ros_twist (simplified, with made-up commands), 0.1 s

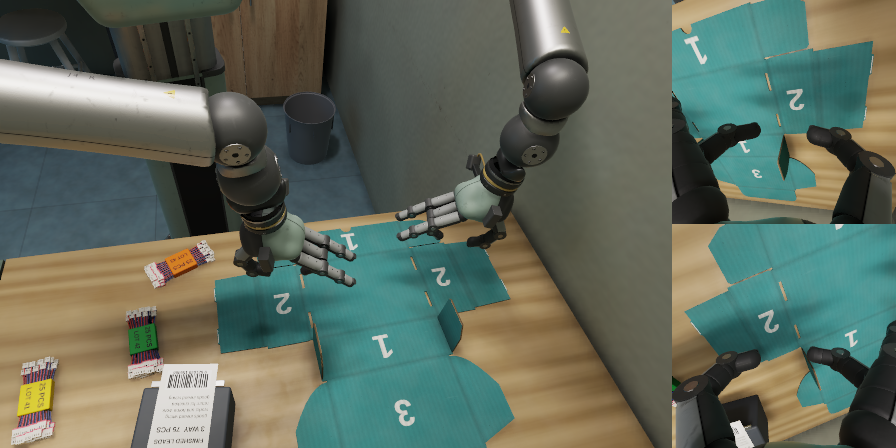R 493 50 907, 5 19 -98, 46 87 19, 46, tips 0 -33 129, 23 102 129, 0 31 130, -23 103 129. L 538 348 903, -4 -18 -98, 46 87 -18, 46, tips 0 32 129, 23 -102 129, 0 -31 131, -23 -103 129. Base. Camera 853 -90 1515, -54 33 -77, 42 90 9

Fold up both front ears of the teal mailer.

right_twist: {linear: {x: -0.204, y: -0.005, z: -0.104}, angular: {x: -0.12, y: 0.01, z: 0.51}}
right_gripper: {position: 0.046}
right_thumb: {thumb_x: 0.000, thumb_y: 0.000, thumb_z: 0.000}
right_index: {index_x: 0.000, index_y: 0.000, index_z: 0.000}
right_middle: {middle_x: 0.000, middle_y: 0.000, middle_z: 0.000}
right_ring: {ring_x: 0.000, ring_y: 0.000, ring_z: 0.000}
left_twist: {linear: {x: -0.156, y: 0.073, z: -0.098}, angular: {x: 0.13, y: 0.03, z: 0.39}}
left_gripper: {position: 0.046}
left_thumb: {thumb_x: 0.000, thumb_y: 0.000, thumb_z: 0.000}
left_index: {index_x: 0.000, index_y: 0.000, index_z: 0.000}
left_middle: {middle_x: 0.000, middle_y: 0.000, middle_z: 0.000}
left_ring: {ring_x: 0.000, ring_y: 0.000, ring_z: 0.000}
cmd_vel: {linear: {x: 0.000, y: 0.000}, angular: {z: 0.00}}
